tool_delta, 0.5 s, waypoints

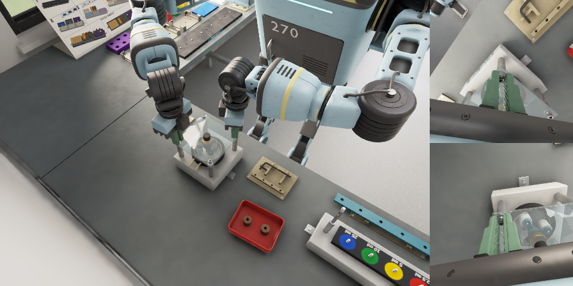R -130 643 498, 0 100 0, 54 0 84, 8. L 39 643 519, 0 100 0, -16 0 -99, 9. Base. Camera 781, -3 80 60, 100 3 0

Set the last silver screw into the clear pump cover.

R500500499500500507492 L499500499500499507491 B499500500
